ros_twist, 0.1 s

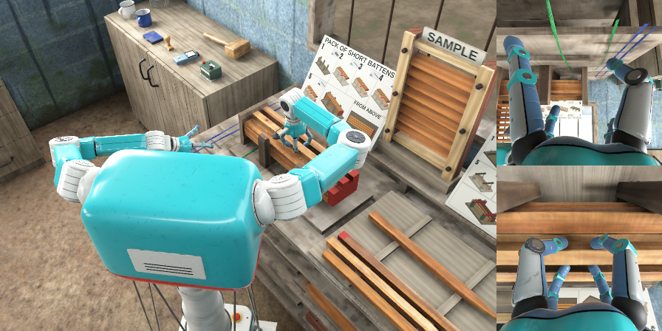R 533 -269 963, 9 -8 -99, 100 4 9, 48, tips 0 -31 122, 30 0 122, 0 30 122, -31 0 122. L 497 95 933, 56 -53 -64, 16 82 -54, 100, tips 0 57 123, 90 0 114, 0 -57 123, -90 0 114. Base. Camera -686 -357 2093, 69 16 -71, 16 -98 -6

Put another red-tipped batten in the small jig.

right_twist: {linear: {x: 0.013, y: -0.013, z: 0.026}, angular: {x: -0.44, y: -0.44, z: 0.01}}
right_gripper: {position: 0.048}
right_thumb: {thumb_x: 0.000, thumb_y: 0.000, thumb_z: 0.000}
right_index: {index_x: 0.000, index_y: 0.000, index_z: 0.000}
right_middle: {middle_x: 0.000, middle_y: 0.000, middle_z: 0.000}
right_ring: {ring_x: 0.000, ring_y: 0.000, ring_z: 0.000}
left_twist: {linear: {x: 0.000, y: 0.000, z: 0.000}, angular: {x: 0.00, y: 0.00, z: 0.00}}
left_gripper: {position: 0.100}
left_thumb: {thumb_x: 0.000, thumb_y: 0.000, thumb_z: 0.000}
left_index: {index_x: 0.000, index_y: 0.000, index_z: 0.000}
left_middle: {middle_x: 0.000, middle_y: 0.000, middle_z: 0.000}
left_ring: {ring_x: 0.000, ring_y: 0.000, ring_z: 0.000}
cmd_vel: {linear: {x: 0.000, y: 0.000}, angular: {z: 0.00}}
